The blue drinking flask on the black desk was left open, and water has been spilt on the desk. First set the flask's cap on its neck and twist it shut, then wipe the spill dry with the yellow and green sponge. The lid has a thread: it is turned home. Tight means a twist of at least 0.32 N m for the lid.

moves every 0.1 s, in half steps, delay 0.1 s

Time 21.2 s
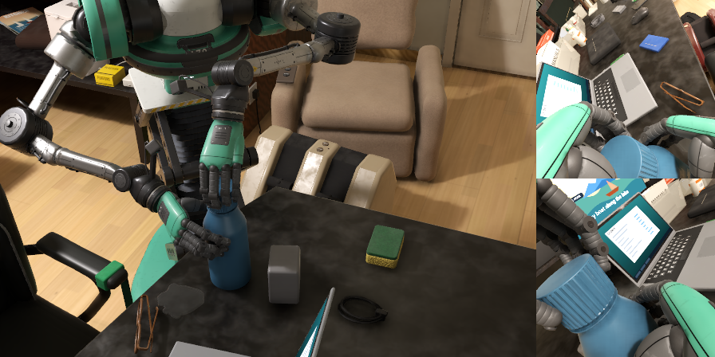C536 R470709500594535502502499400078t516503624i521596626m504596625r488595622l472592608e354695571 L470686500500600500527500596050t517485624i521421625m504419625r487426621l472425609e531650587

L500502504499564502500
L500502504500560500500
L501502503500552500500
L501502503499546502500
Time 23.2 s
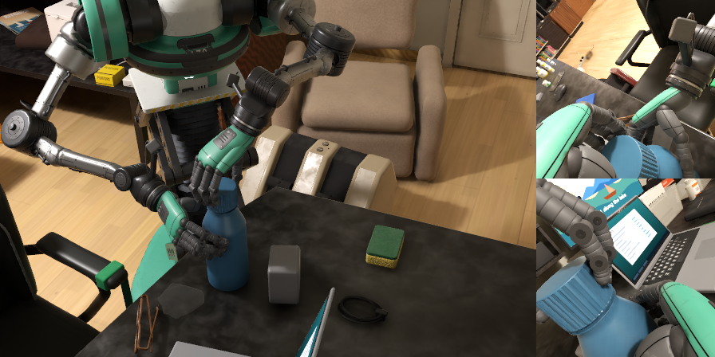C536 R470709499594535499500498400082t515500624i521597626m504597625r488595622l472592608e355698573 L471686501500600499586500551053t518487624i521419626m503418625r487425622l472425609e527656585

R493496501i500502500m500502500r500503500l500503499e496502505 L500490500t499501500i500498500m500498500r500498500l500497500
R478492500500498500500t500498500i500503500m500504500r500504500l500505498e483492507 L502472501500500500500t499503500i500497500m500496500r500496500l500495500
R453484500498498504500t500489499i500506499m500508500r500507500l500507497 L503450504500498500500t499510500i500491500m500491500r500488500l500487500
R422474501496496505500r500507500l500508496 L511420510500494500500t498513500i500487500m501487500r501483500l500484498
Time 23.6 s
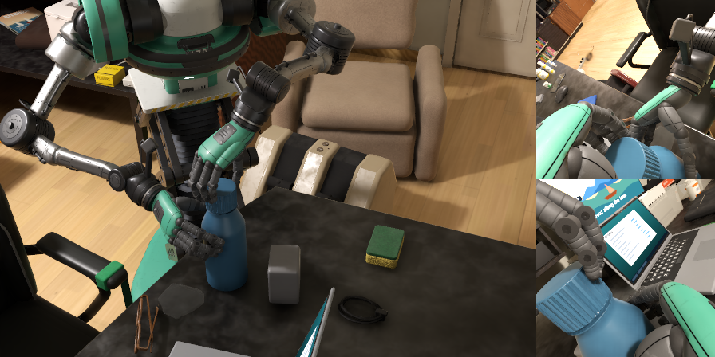C536 R466707499594535500501498400088t515498624i521601625m504600625r488599622l472596607e354697574 L471682501500600499586500551059t517490624i521416626m503414625r487421622l472419609e527654585

R407460500495494506500i500503499l500506497 L527404517500488500500t498515500i500485500m501484500r501483500l500485495
R441426498488486516500t500499500m500499500 L562426536500480500500t499515499i500488499m501486500r501486500l501491496e562472532
R492394498480478528500i500499500 L597464557500474500500t500511498i500493499r500487500l500493496e599494558
R532378498475476535500 L618488569500470500500i500495499l499493497
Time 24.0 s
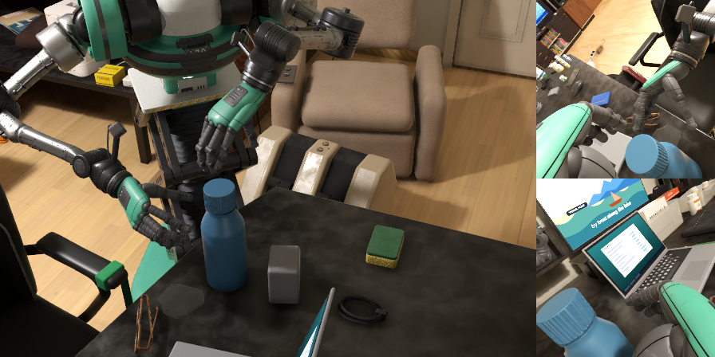C536 R452696499590543504508492401096t515489623i521603625m504605625r488605622l472603603e340679573 L479667507500600499580500560096t515509624i521398625m504395625r488400622l473403606e533648588

R556380502473474534500 L621494571502470501500l499493496
R576394512472472535500 L617492571503470499500l499495497
R590418521472470535500 L614492572503470499500
R607458526472472535500 L615492570502470501500e568500599
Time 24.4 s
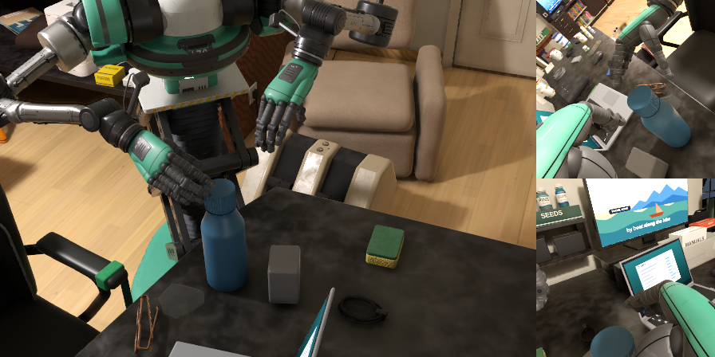C536 R464674501575566509531478407096t515489624i521600626m504604625r488605622l472603603e345669561 L503665522501600499565501576096t516512623i521394624m504394625r487394622l472396602e553650605

R621496533473474534500 L617494571502470501500l500501501e559494603
R630518533473474534500 L617494571503470499500
R631524531473474534500 L615492570503470499500l500499500
R629526531473476534500 L615492570502470501500
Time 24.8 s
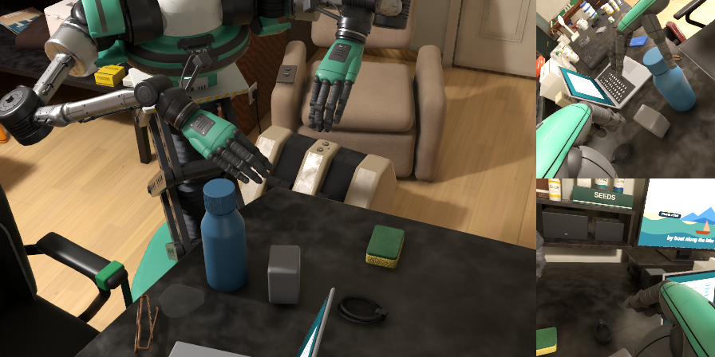C536 R489674507554584508555472421096t515489624i521600626m504604625r488605622l472603603e368670547 L527663537500600499548501588096t516512623i521394624m504394625r487394622l472396603e566650626

R628528530474476532500e629468471 L615490570500472500500
R628528530474474532500 L614490572501472498500
R628528528472474531500 L614490572503470499500
R629530531472476531500 L613492569502470501500
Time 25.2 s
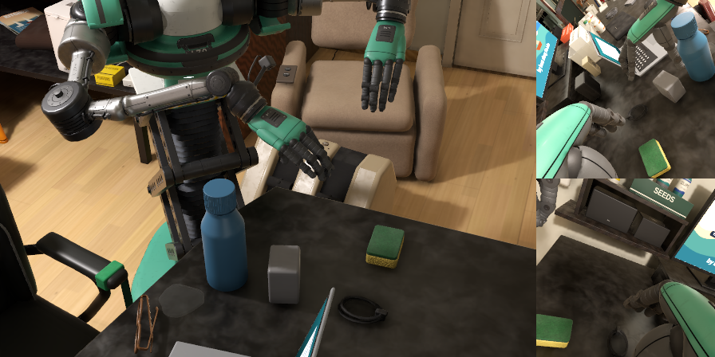C536 R514681513532595499575474438096t515489624i521600626m504604625r488605622l472603603e395665540 L551661552500600499528501596096t516512623i521394624m504394625r487394622l472396603e570649647

R628530530474476532500 L614492567502470501500
R618528527476478528500 L613490569500472500500
R600524523480480524500e620456550 L613492569501472498500
R572518516485486517500e589458547 L602490564501474498500
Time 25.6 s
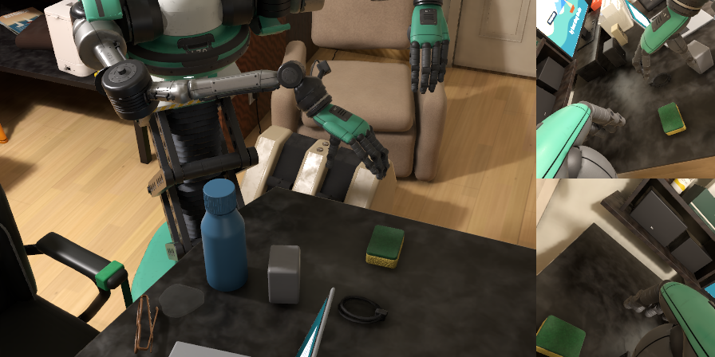C536 R539687519511598486589484456096t515489624i521600626m504604625r488605622l472603603e425656546 L574660566500600499507501600096t516512623i521394624m504394625r487394622l472396603e569647664

R547510509489492510500e560468537 L587492555501476498500
R523506502494496504500e530486521 L563494539500482500500
L543496527502488501500
L521498512
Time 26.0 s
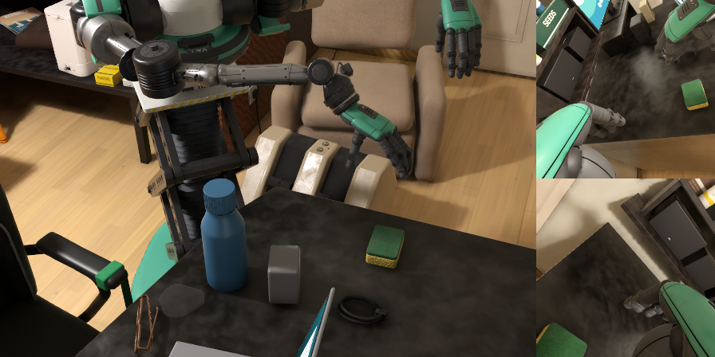C536 R547689521504598479592488463096t515489624i521600626m504604625r488605622l472603603e439650554 L591659577499600499492501600096t516512623i521394624m504394625r487394622l472396603e567645673

L507498503501498498500
hold
hold
hold
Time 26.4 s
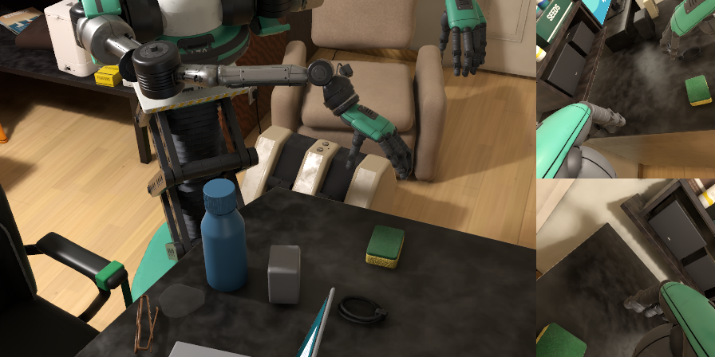C536 R547689521505598479592488463096t515489624i521600626m504604625r488605622l472603603e439650554 L593659578500600500490500600096t516512623i521394624m504394625r487394622l472396603e567645673

hold
hold
L496500498
hold
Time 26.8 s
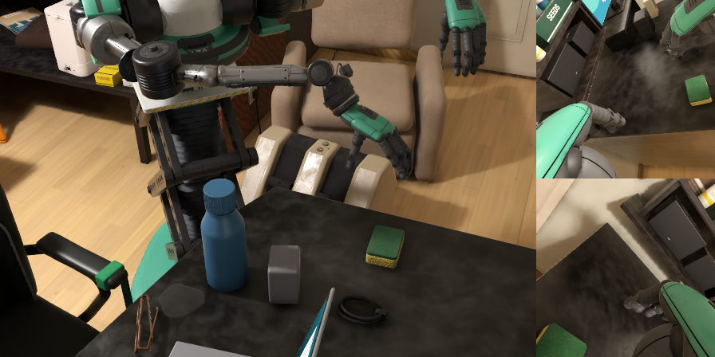C536 R547689521505598479592487463096t515489624i521600626m504604625r488605622l472603603e439650554 L593659578500600500490500600096t516512623i521394624m504394625r487394622l472396603e567645673

hold
hold
hold
hold
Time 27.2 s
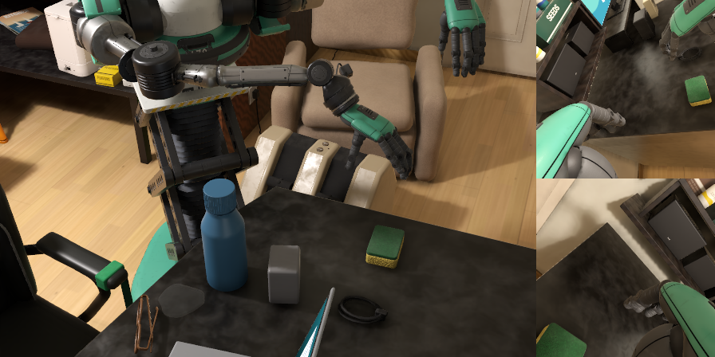C536 R547689521505598479592487463096t515489624i521600626m504604625r488605622l472603603e439650554 L592659578500600500490500600096t516512623i521394624m504394625r487394622l472396603e567645673

hold
hold
hold
hold
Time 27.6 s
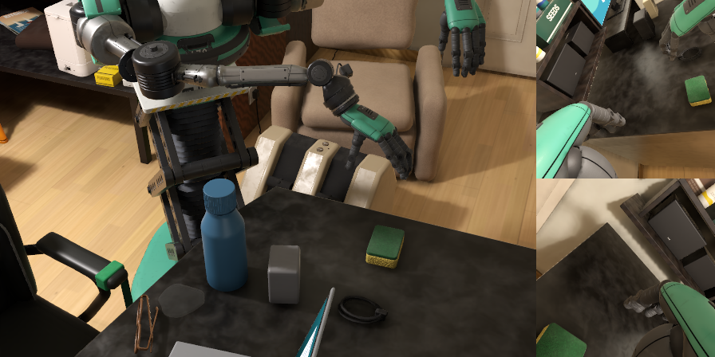C536 R547689521505598479592488463096t515489624i521600626m504604625r488605622l472603603e439650554 L592659578500600500490500600096t516512623i521394624m504394625r487394622l472396603e567645673

hold
hold
hold
hold
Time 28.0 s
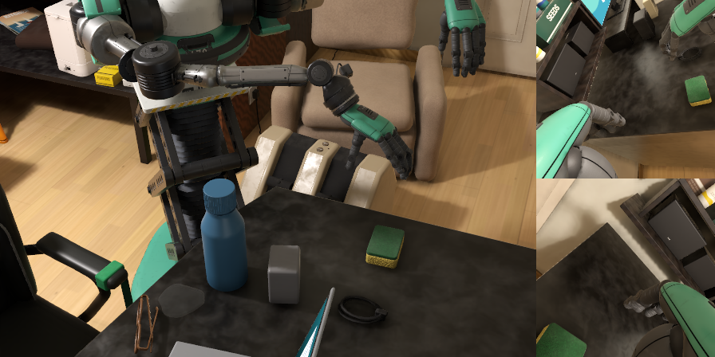C536 R547689521505598479592488463096t515489624i521600626m504604625r488605622l472603603e439650554 L592659578500600500490500600096t516512623i521394624m504394625r487394622l472396603e567645673

hold
hold
hold
hold
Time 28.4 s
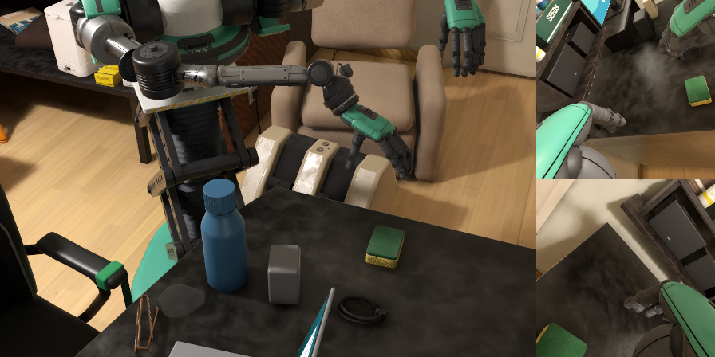C536 R547689521505598479592488463096t515489624i521600626m504604625r488605622l472603603e439650554 L592659578500600500490500600096t516512623i521394624m504394625r487394622l472396603e567645673

hold
hold
hold
hold
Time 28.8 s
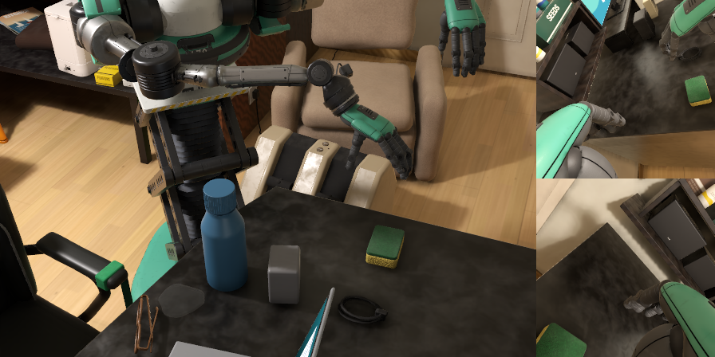C536 R547689521505598479592488463096t515489624i521600626m504604625r488605622l472603603e439650554 L592659578500600500490500600096t516512623i521394624m504394625r487394622l472396603e567645673

hold
hold
hold
hold
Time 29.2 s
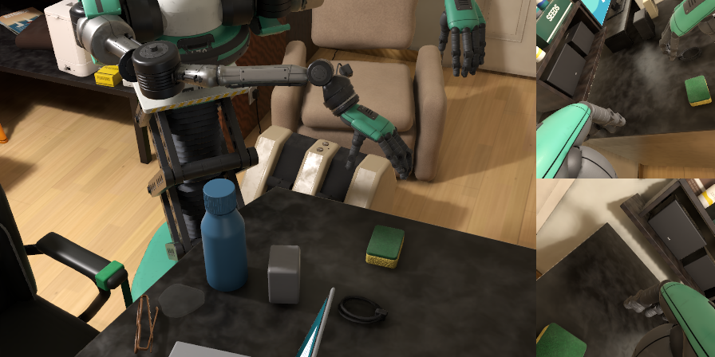C536 R547689521505598479592488463096t515489624i521600626m504604625r488605622l472603603e439650554 L592659578500600500490500600096t516512623i521394624m504394625r487394622l472396603e567645673

hold
hold
hold
hold
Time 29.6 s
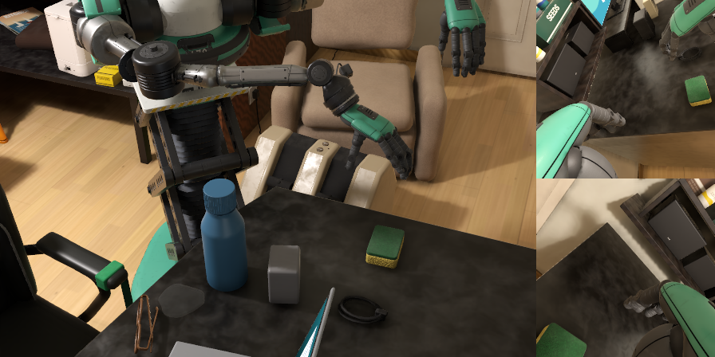C536 R547689521505598479592488463096t515489624i521600626m504604625r488605622l472603603e439650554 L592659578500600500490500600096t516512623i521394624m504394625r487394622l472396603e567645673

hold
hold
hold
hold
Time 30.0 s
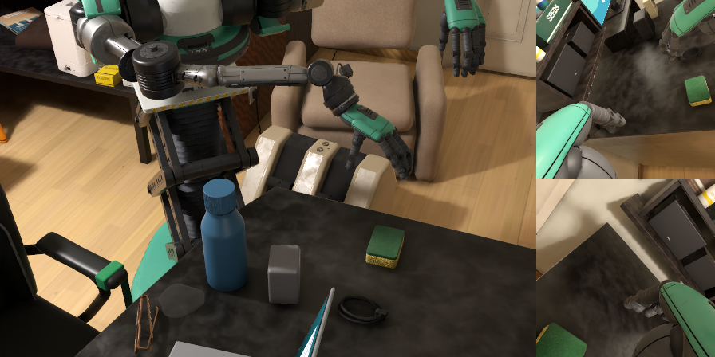C536 R547689521505598479592488463096t515489624i521600626m504604625r488605622l472603603e439650554 L592659578500600500490500600096t516512623i521394624m504394625r487394622l472396603e567645673

hold
hold
hold
hold
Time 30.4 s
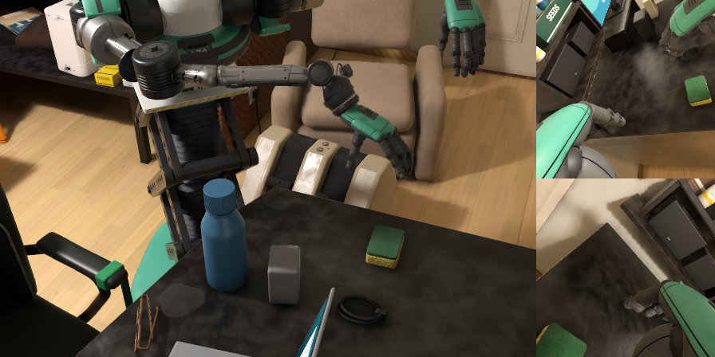C536 R547689521505598479592488463096t515489624i521600626m504604625r488605622l472603603e439650554 L592659578500600500490500600096t516512623i521394624m504394625r487394622l472396603e567645673

hold
R500500500
R500510500e499504497 L500508500e500508500
R500526500e498514490 L501524498e500520500
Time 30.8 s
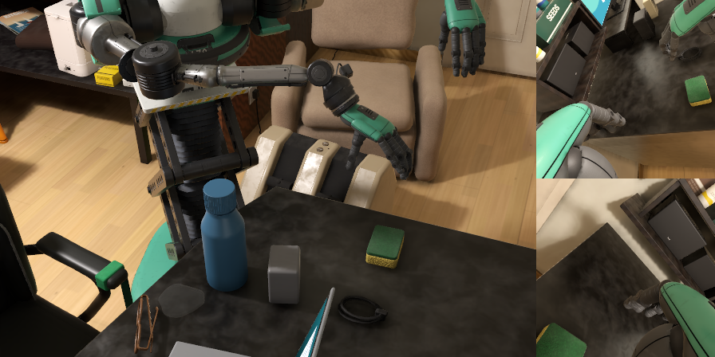C536 R547689521505598479592487463096t515489624i521600626m504604625r488605622l472603603e439650554 L592659578500600500490500600096t516512623i521394624m504394625r487394622l472396603e567645673

R501544498502500501500e497528483 L501542498502500501500e500532500
R502554496e497538479 L501554498e499538502
R501560498e496544476 L501560498e498540504
R500550500e496542476 L501548498e498538504
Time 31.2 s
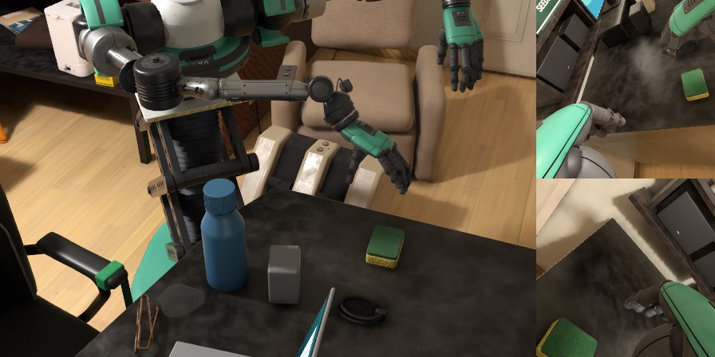C536 R547700520505598480592488463096t515489624i521600626m504604625r488605622l472603603e439655551 L593669577500600501490499600096t516512623i521394624m504394625r487394622l472396603e567651673

R499540502e498540477 L500542500e499536502
R499538502e498540477 L499540502e497534501
R500542500e498542477 L499542502e497534501
R499542497e498542477 L500542500e496534503
